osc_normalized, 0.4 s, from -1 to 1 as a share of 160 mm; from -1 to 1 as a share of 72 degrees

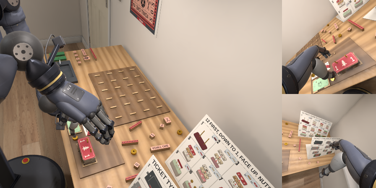R 573 -215 466, 0 0 -100, 100 0 0, 96, tips 15 -12 123, 21 106 124, 4 106 125, -13 107 122, -28 104 102. L 441 39 117, 1 3 -100, -82 -58 -2, 60, tips 15 -9 124, 23 -84 125, 6 -84 125, -10 -40 66, -21 -39 60. Base. Camera 730 -554 882, -8 77 -64, 98 18 10

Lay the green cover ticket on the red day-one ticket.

[0.000, 0.000, 0.000, 0.000, 0.000, 0.000, -1.00, 0.000, 0.000, 0.000, 0.000, 0.000, 0.000, 0.000, 0.000, 0.000, 0.000, 0.000, 0.000, 0.000, 0.000, 0.000, -0.380, 0.418, 0.039, -0.009, -0.001, 0.000, -0.26, 0.000, 0.000, 0.000, 0.000, 0.000, 0.000, 0.000, 0.000, 0.000, 0.000, 0.000, 0.000, 0.000, 0.000, 0.000, 0.000, 0.000, 0.000]
